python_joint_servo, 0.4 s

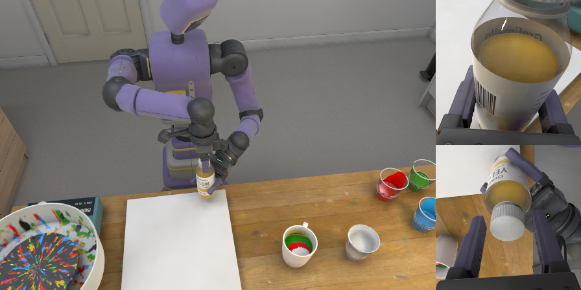R joints 116 4 -95 72 -71 92 157, 392 45 190, 0 1 -100, -100 -2 0, 44. L joints 7 19 -14 123 -130 41 -27, 401 35 95, 71 -68 -18, -69 -72 0, 50. Torso joints 279. Camera 968 26 882, -67 6 -74, 11 99 -1
right.servo_j([2.028, 0.068, -1.662, 1.264, -1.244, 1.597, 2.738])
right.gripper.move(0.044)
left.servo_j([0.130, 0.329, -0.245, 2.149, -2.263, 0.723, -0.470])
left.gripper.move(0.050)
torso.move(0.279)

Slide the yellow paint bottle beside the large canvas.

right.gripper.move(0.004)
left.servo_j([0.129, 0.331, -0.244, 2.150, -2.261, 0.723, -0.470])
left.gripper.move(0.040)
